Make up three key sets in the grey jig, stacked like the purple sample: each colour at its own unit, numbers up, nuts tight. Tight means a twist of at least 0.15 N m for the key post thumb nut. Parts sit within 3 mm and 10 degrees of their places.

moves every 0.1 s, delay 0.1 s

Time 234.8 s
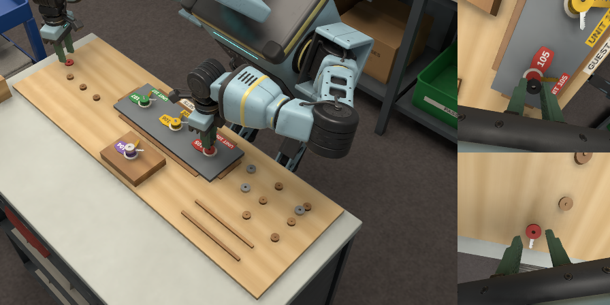C550 R377767573500600499471499404038e404727644 L487760480499600500549500587022e553703438

R500505500500499500500 L500505500
R500505500500499500500 L500505501
R500505500 L500505500
R500505500 L500505500
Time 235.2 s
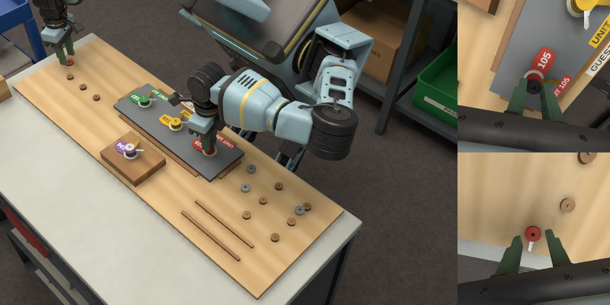C550 R377769572500600499472499404038e404727644 L487763480499600501548500587022e553704438

R500505500 L500505500
R500505500 L500505500
R500506500 L500505500
R500506500 L500506500
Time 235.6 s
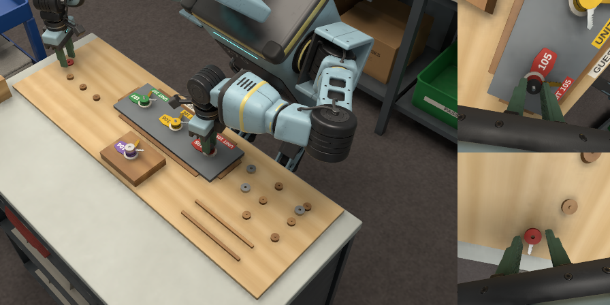C550 R377771572500600499472499404038e404728644 L487765480499600500548500587022e553705437

R500504500 L500505500
L500502500
hold
hold
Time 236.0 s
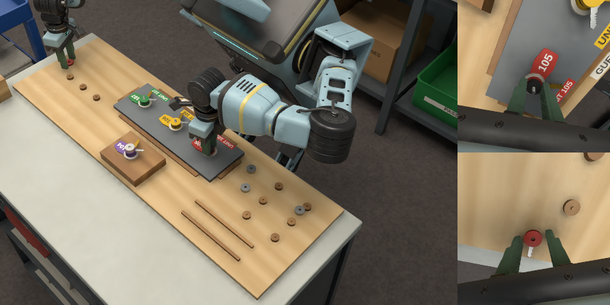C550 R377773572500600499472499404038e404728644 L487766480499600500549500587022e552706437

R500501500500500500481 L500501500500500500512
hold
hold
hold
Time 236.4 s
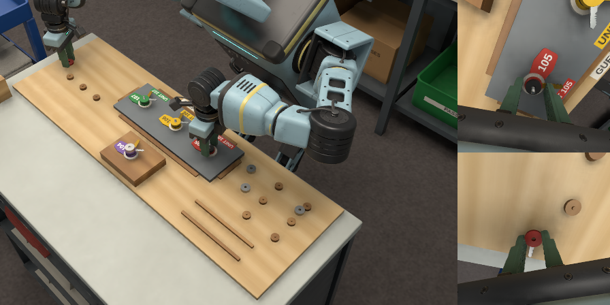C550 R377773573500600499472499404025e404728645 L487767480499600500549500587034e552706437

R501496498 L500494500
R503488496500502500492 L500486500
R511483490500507500500 L506482495500497500500
R524485480500515500500 L517484486500491500500
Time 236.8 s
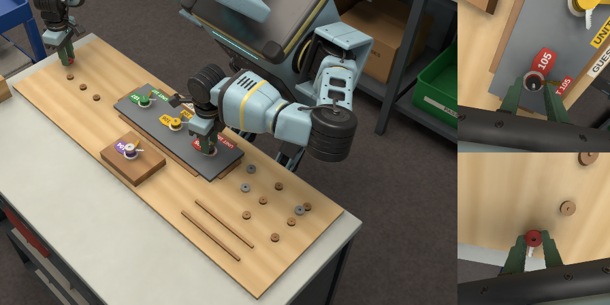C550 R378769571500600499470499405025e404728644 L487763479499600500548500588034e553705437

R536488470501523500500 L529489476500484500500
R543491464501528500500e488495472 L539497468500479500500e552505497
R545492462500530500500e488493467 L544502464500476500500e559509500
R546492461500531500500e488494462 L546503463500475500500e560514504
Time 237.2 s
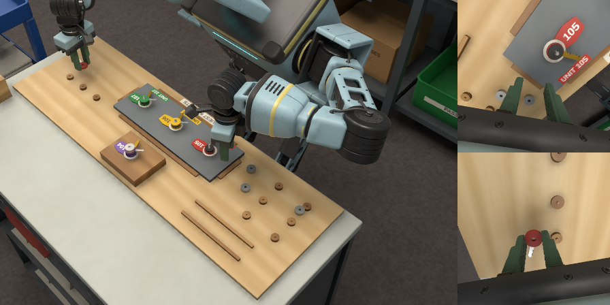C550 R394765558499600500438500421025e400726635 L501759468499600500524500597034e569705436

R547493461500531500500e489494456 L546504463500475499500e559518507
R547493461500531499500e491493452 L545505463500476499500e555518511
R546493461500531499500e494491449 L545504463500476499500
R546493461500531500500 L545503464500475500500
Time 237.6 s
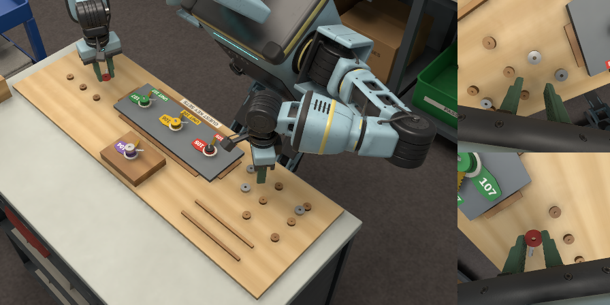C550 R414761541500600500410500457025e395723616 L521761451499600500487499599034e595712439

R547494461500531500500 L543504466500477500500
R547495460500532500500 L537505470500480499500
R546496460500532500500 L529506477500484499500
R546498460499531500500e516487445 L519508484500489500500
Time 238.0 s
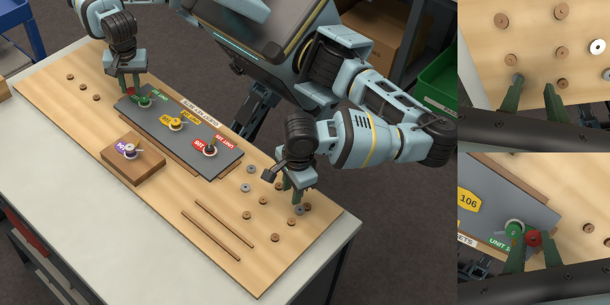C550 R435759523500600501400500503025e395719591 L538763437499600501455499589034e613721447

R546498461499531500500e520486447 L510507491500494500500
R547498461499531500500e525488447 L504504497
R547499461499531500500e530489448
R547499460499531500500e533489452
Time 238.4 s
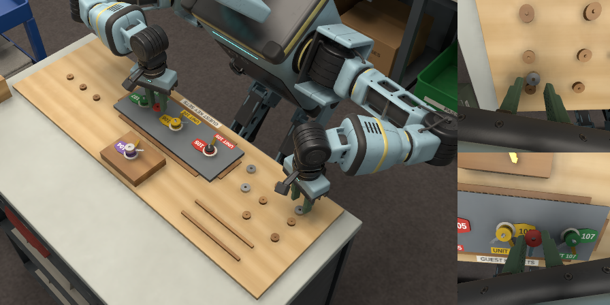C550 R456758506500600500412500547025e404713567 L542765434499600501448499586034e617724450

R547498460499531499500
R547498460499531499500
R543500463499529500500
R538503468499526500500
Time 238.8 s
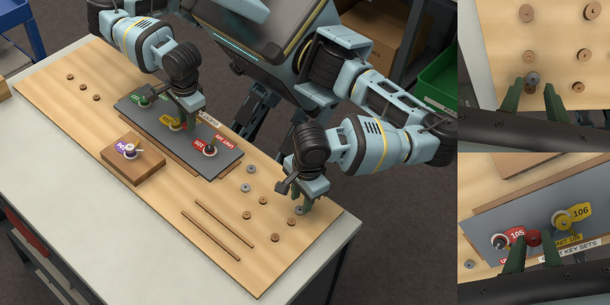C550 R476757489500600500442500582025e420709547 L542765434499600501449499586034e617724450

R530505474499521500500
R520507482500514500500
R511506490500508500500
hold
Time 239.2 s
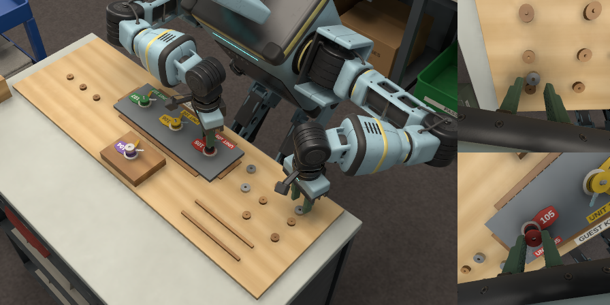C550 R488760479500600500466500594025e434709536 L542765434499600501449499586034e617724450

hold
R499500500
hold
R500501500 L500501499
R500503500 L500503499
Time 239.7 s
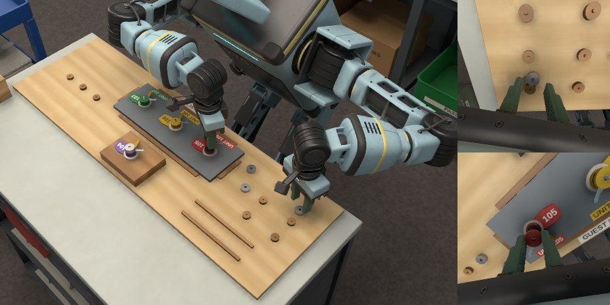C550 R488760478500600500468500595025e435709535 L542765434499600501449499586034e617724450

R499504500 L500505500
R499505500 L500506500
R500505500 L500505500
R501505500 L500505500
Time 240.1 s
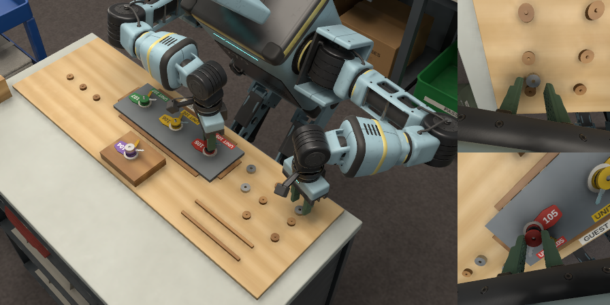C550 R488762478500600500468500595025e435710535 L542767434499600501449499586034e617725450

R500505500 L500505500
R500504500 L500505500
R500504500 L499505500
R500505500 L499505500
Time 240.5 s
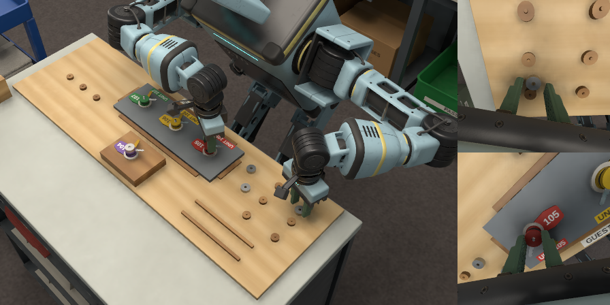C550 R488764478500600500468500595025e435711535 L542769434499600501449499586034e618725450

R500504500 L500505500
L500505500
L500504500
hold
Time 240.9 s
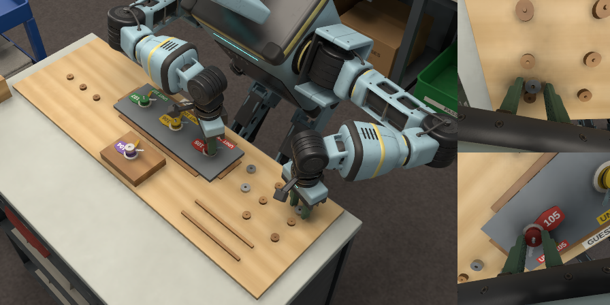C550 R488765479500600500468500595025e435712535 L542771434499600501449499586034e618725450

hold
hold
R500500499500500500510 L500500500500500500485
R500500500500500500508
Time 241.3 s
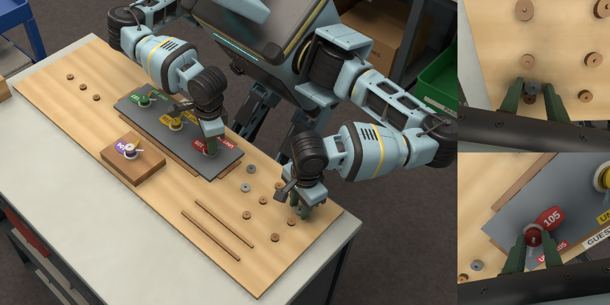C550 R488765478500600500468500595026e435712535 L542772434499600501449499586034e618725450

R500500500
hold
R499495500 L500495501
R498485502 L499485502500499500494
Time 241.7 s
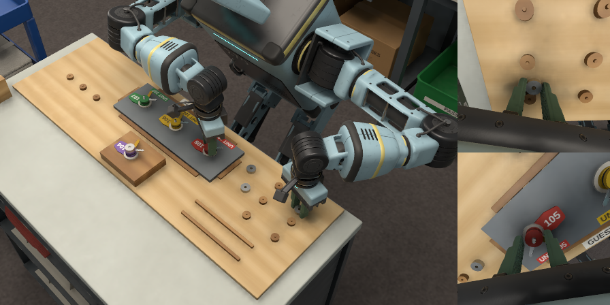C550 R488765478500600500468500595033e435712535 L542772434499600501449499586024e618725450

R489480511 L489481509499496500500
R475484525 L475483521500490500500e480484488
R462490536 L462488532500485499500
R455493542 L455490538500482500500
